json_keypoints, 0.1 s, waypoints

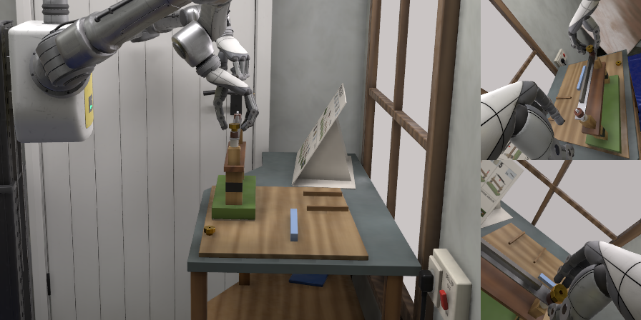R 489 -105 256, 0 -1 -100, 99 -14 0, 32, tips 15 27 134, 25 75 135, 7 75 135, -11 76 131. L 524 202 306, 0 0 -100, -50 87 0, 20, tips 14 -26 134, 16 -76 135, 7 -47 80, -11 -43 71. Camera 232 -1849 609, 15 96 -25, 99 -15 1
{"right": {"points": [489.1, -103.1, 376.4, 462.7, -100.8, 256.5, 514.7, -108.2, 256.4], "thumb": [14.6, 26.5, 133.9], "index": [24.7, 75.2, 135.5], "middle": [6.6, 75.2, 135.2], "ring": [-11.0, 75.8, 131.0]}, "left": {"points": [524.3, 202.0, 425.7, 514.3, 219.0, 305.6, 534.3, 184.4, 305.7], "thumb": [14.5, -25.6, 133.7], "index": [16.4, -76.5, 135.1], "middle": [7.0, -47.2, 79.8], "ring": [-10.6, -43.3, 71.3]}}

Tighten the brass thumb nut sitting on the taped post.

{"right": {"points": [487.7, -105.2, 376.4, 468.4, -109.3, 256.4, 507.4, -102.3, 256.4], "thumb": [15.6, 31.5, 133.9], "index": [24.7, 66.9, 135.5], "middle": [6.6, 69.5, 135.2], "ring": [-11.0, 68.1, 131.0]}, "left": {"points": [523.8, 201.6, 425.6, 514.5, 219.1, 305.5, 534.6, 184.3, 305.6], "thumb": [14.7, -26.2, 133.8], "index": [16.2, -76.0, 135.0], "middle": [6.9, -46.7, 79.0], "ring": [-10.7, -43.3, 70.5]}}
